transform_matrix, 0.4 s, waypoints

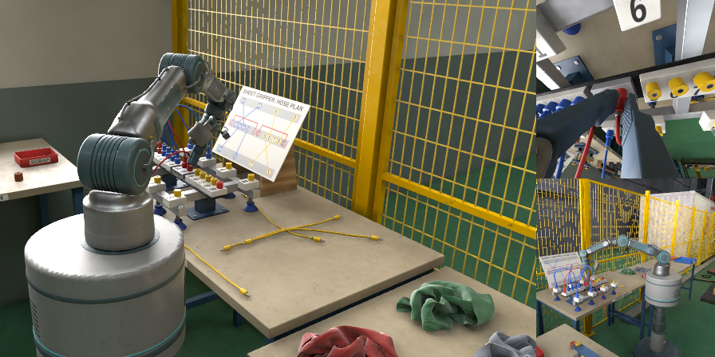R 413 594 998, -39 11 -92, -38 -92 5, 12. Base. Camera -186 -1114 1599, 44 83 -34, 89 -45 4
matrix: 0.839 -0.383 -0.386 0.413 -0.371 -0.922 0.108 0.594 -0.397 0.053 -0.916 0.998; gripper: 0.012
base: 0.000 0.000 0.000

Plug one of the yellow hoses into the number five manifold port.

matrix: 0.839 -0.383 -0.387 0.414 -0.370 -0.923 0.111 0.594 -0.399 0.050 -0.916 1.000; gripper: 0.021
base: 0.000 -0.001 0.000
